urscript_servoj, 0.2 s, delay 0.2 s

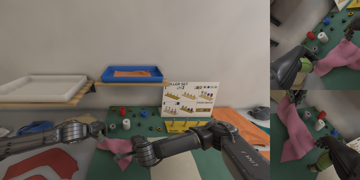R joints 72 23 -101 123 -152 86 -86, 379 1 52, 1 0 -100, 98 22 1, 74, tips 15 2 125, 21 92 125, 4 92 126, -12 92 121, -27 91 109. L joints 74 63 -89 131 42 -64 62, 423 185 110, 2 0 -100, -96 27 -3, 0, tips 15 -53 119, 22 -58 126, 4 -56 125, -12 -50 122, -28 -52 109. Torso joints 470. Base. Head 0 32. Camera 111 1 613, 85 0 -52, 0 -100 0
servoj([1.2554, 0.3988, -1.7622, 2.1456, -2.6443, 1.5016, -1.5086]) # right
rq_move(58) # right
set_thumb([0.015, 0.002, 0.125]) # right
set_index([0.021, 0.092, 0.125]) # right
set_middle([0.004, 0.092, 0.126]) # right
set_ring([-0.012, 0.092, 0.121]) # right
set_little([-0.027, 0.091, 0.109]) # right
servoj([1.2887, 1.0959, -1.5529, 2.2839, 0.7313, -1.1116, 1.0900]) # left
rq_move(255) # left
set_thumb([0.015, -0.053, 0.119]) # left
set_index([0.022, -0.058, 0.126]) # left
set_middle([0.004, -0.056, 0.125]) # left
set_ring([-0.012, -0.050, 0.122]) # left
set_little([-0.028, -0.052, 0.109]) # left
set_torso([0.470])
set_base([0.000, 0.000, 0.0000])
set_head([0.0026, 0.5501])

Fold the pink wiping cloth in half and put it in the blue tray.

servoj([1.2573, 0.3987, -1.7604, 2.1472, -2.6415, 1.5035, -1.5091]) # right
rq_move(57) # right
set_thumb([0.015, 0.002, 0.124]) # right
set_ring([-0.012, 0.093, 0.121]) # right
set_little([-0.028, 0.094, 0.107]) # right
servoj([1.2757, 1.1391, -1.6095, 2.2799, 0.6788, -1.0452, 1.0972]) # left
set_thumb([0.021, -0.079, 0.101]) # left
set_index([0.019, -0.033, 0.114]) # left
set_middle([0.005, -0.043, 0.119]) # left
set_torso([0.469])
set_head([0.0055, 0.5508])
